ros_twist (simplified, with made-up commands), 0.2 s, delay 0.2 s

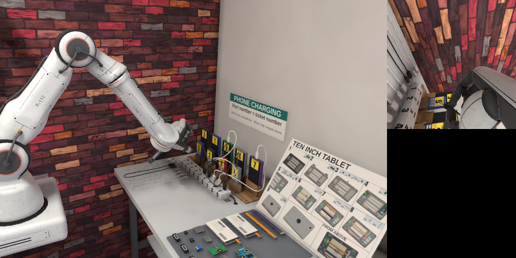R 735 171 150, 76 16 -63, 8 94 33, 0, tips 24 55 155, 28 78 157, 9 63 92, -15 60 82, -31 58 75. Base. Camera 134 -944 662, 46 83 -32, 88 -48 3

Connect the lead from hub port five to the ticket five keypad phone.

twist: {linear: {x: 0.149, y: 0.169, z: 0.047}, angular: {x: -0.59, y: -0.60, z: -0.19}}
gripper: {position: 0.000}
thumb: {thumb_x: 0.004, thumb_y: 0.004, thumb_z: -0.005}
index: {index_x: 0.000, index_y: 0.000, index_z: 0.000}
middle: {middle_x: 0.000, middle_y: 0.000, middle_z: 0.000}
ring: {ring_x: 0.000, ring_y: 0.000, ring_z: 0.000}
little: {little_x: 0.000, little_y: 0.000, little_z: 0.000}
cmd_vel: {linear: {x: 0.000, y: 0.000}, angular: {z: 0.00}}
